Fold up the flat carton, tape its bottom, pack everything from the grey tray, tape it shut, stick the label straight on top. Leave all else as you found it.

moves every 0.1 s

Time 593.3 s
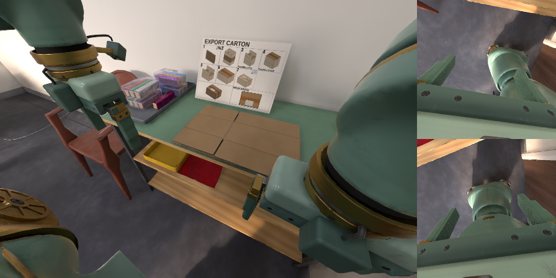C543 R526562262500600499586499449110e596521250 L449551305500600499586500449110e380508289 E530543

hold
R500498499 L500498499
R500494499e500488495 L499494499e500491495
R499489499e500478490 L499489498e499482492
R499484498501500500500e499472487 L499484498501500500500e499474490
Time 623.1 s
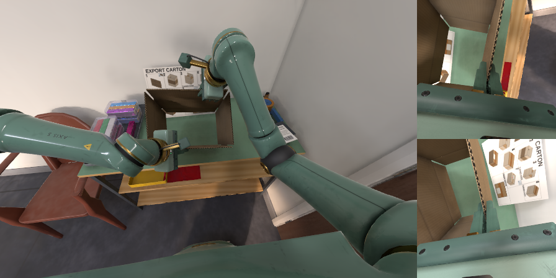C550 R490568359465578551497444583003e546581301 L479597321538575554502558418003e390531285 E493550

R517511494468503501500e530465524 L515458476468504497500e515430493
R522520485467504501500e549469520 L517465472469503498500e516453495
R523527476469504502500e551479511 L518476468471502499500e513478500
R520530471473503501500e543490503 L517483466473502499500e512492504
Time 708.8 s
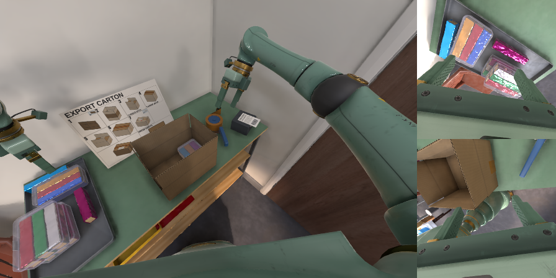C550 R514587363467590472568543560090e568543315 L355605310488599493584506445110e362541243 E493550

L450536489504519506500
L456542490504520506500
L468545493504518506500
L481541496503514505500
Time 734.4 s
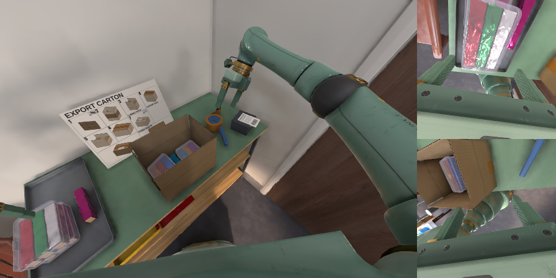C550 R514587363467590472568543560090e568543315 L363613262522598501572483568110e367547192 E493550

L495518506e497504508
L490537511501501500500e493505519
L491540510e492501521
L496531506e493493517
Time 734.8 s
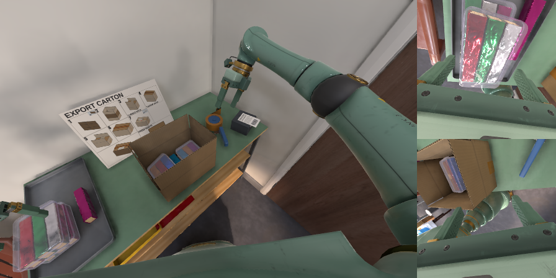C550 R514587363467590472568543560090e568543315 L361626265522597501572483567110e365548197 E493550

L503518504
L507507505500500502500
L506505505496500505500e495491513
L503508502493501508500e494490519
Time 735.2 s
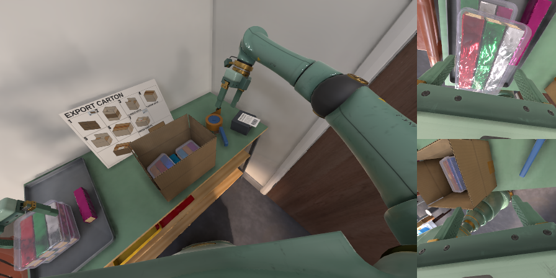C550 R514586363467590472568543560090e568543315 L362631267518598497573489567110e363545203 E493550

L502510501493502509500e494492521
L501509500494502507500
L501505500496501504500
L500501500499500502490
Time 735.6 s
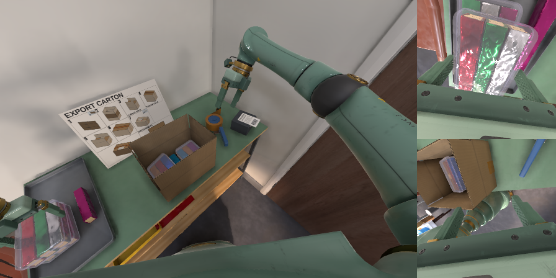C550 R514587363467590472568543560090e568543315 L363634267509599489575500567110e361542210 E493550

hold
hold
hold
L500500500500500500493
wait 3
L503484502
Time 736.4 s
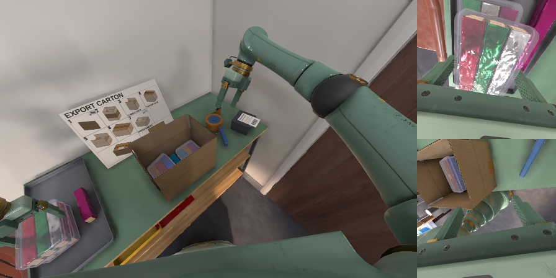C550 R514587363467590472568543560090e568543315 L363634267509599490575500567107e361542210 E493550

L507468506
L517456515
L527452524
L534454532
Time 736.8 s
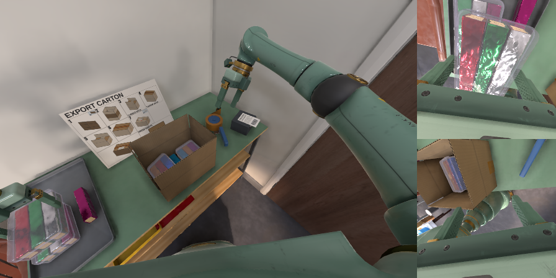C550 R514587363467590472568543560090e568543315 L369618273508599490575501567107e361541210 E493550

L538457537
L541460539500501499500
L542463538
L543464539
